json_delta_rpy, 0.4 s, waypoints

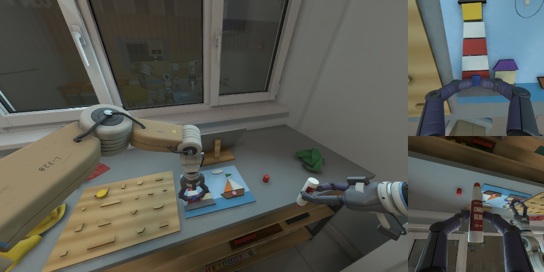R 443 -219 192, 51 48 -71, -68 73 0, 19, tips 0 -18 146, 0 18 146. L 446 148 15, 0 -1 -100, 47 -88 0, 9, tips 0 14 130, 0 -12 131. Base. Head 14 31. Camera 118 20 543, 82 21 -52, 25 -97 0

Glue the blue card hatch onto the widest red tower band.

{"right": {"position": {"x": 0.0, "y": 0.4, "z": 0.2}, "rotation": {"roll": 0.1, "pitch": -0.1, "yaw": 0.4}, "grip": 0.03, "thumb": {"thumb_x": 0.0, "thumb_y": 21.2, "thumb_z": -9.1}, "index": {"index_x": 0.0, "index_y": -30.6, "index_z": -15.5}}, "left": {"position": {"x": 0.0, "y": 0.6, "z": -1.4}, "rotation": {"roll": 0.3, "pitch": -0.1, "yaw": 0.2}, "grip": 0.13, "thumb": {"thumb_x": 0.0, "thumb_y": 4.0, "thumb_z": -0.2}, "index": {"index_x": 0.0, "index_y": -3.2, "index_z": -0.1}}, "base": {"forward": -0.3, "left": 0.6, "turn_left": 0.0}}
